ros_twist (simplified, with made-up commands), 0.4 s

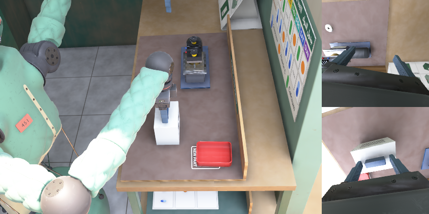R 651 115 130, 0 0 -100, -26 96 0, 78. L 534 619 238, 0 0 -100, 0 100 0, 110. Camera 1005 -724 1125, -27 62 -73, 95 31 -9

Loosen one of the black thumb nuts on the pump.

right_twist: {linear: {x: -0.001, y: 0.014, z: 0.083}, angular: {x: -0.01, y: 0.01, z: -0.05}}
right_gripper: {position: 0.078}
left_twist: {linear: {x: 0.000, y: 0.000, z: 0.000}, angular: {x: 0.00, y: 0.00, z: 0.00}}
left_gripper: {position: 0.110}
